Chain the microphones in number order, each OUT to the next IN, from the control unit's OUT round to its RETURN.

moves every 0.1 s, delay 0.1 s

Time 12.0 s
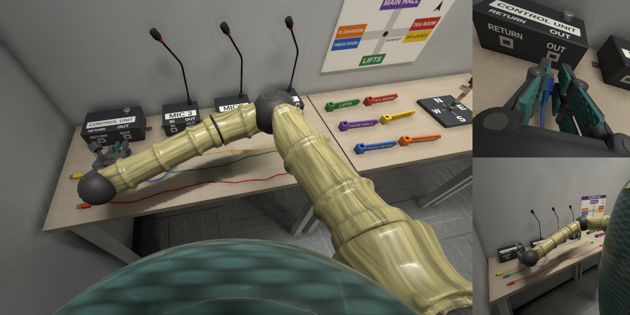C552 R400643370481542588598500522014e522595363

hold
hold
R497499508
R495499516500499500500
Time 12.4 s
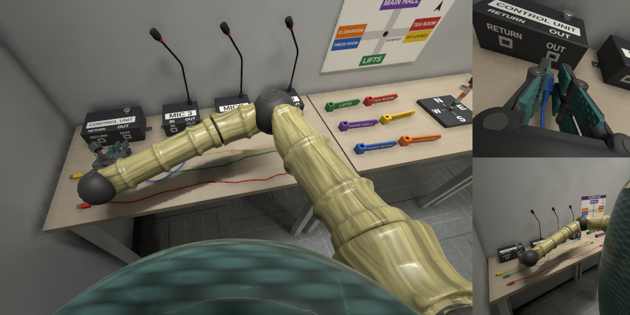C552 R399643372480542588598500522014e522595363

R495499519
R496499518
R497499514
R498500510
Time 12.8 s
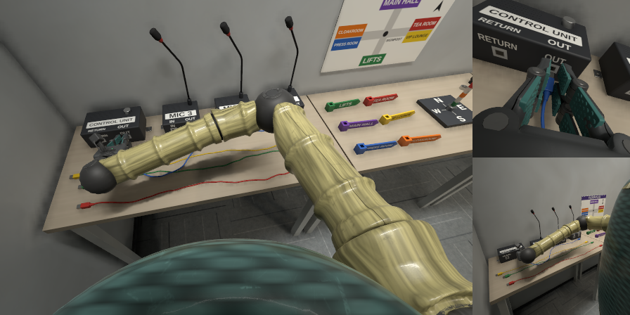C552 R398642379480542588597500522014e522594363

R499500508
R499499507501500501500
R499499504505500502500
R500499502510500502500
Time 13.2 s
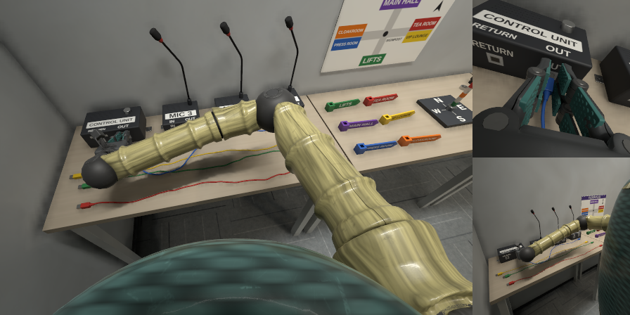C552 R397643381479540589597500522014e523594364

R500499501513500503500
R499499502513500503500
R498499506509500502500
R497498511
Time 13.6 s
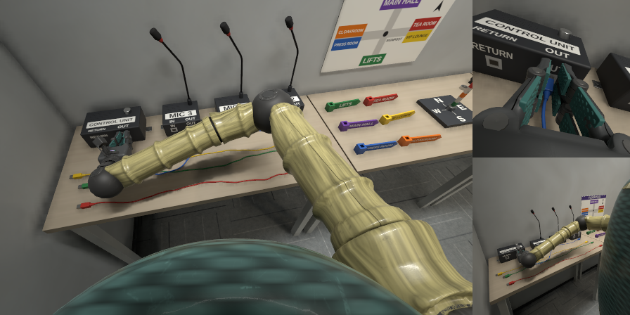C552 R397643382478526594597500522014e520594363

R497498514
R498499513
R497499513
hold
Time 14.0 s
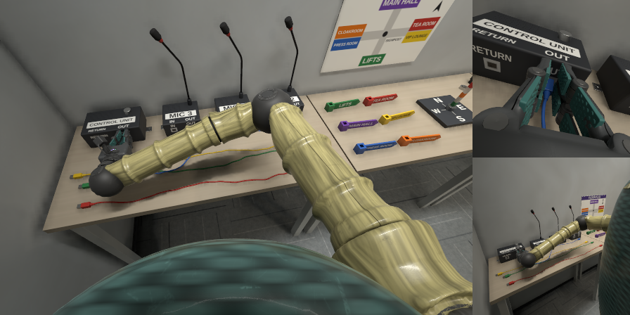C552 R397643383478527594597500522014e520594364

R498500507
R499500502
R500499500
R500499499
